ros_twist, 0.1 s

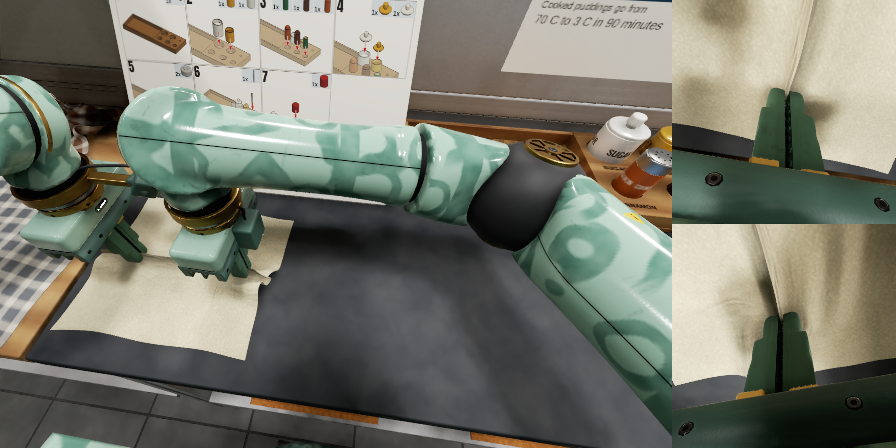R 384 168 15, -1 1 -100, 100 0 -1, 2. L 384 323 16, 0 0 -100, -100 0 0, 2. Base. Head 8 54. Camera 212 11 384, 58 9 -81, 15 -99 0

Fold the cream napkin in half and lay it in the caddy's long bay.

right_twist: {linear: {x: 0.000, y: -0.003, z: 0.091}, angular: {x: 0.00, y: 0.00, z: 0.00}}
right_gripper: {position: 0.000}
left_twist: {linear: {x: -0.001, y: 0.001, z: 0.087}, angular: {x: 0.00, y: 0.00, z: 0.00}}
left_gripper: {position: 0.000}
cmd_vel: {linear: {x: 0.000, y: 0.000}, angular: {z: 0.00}}
head: {pan: 0.00, tilt: 0.00}
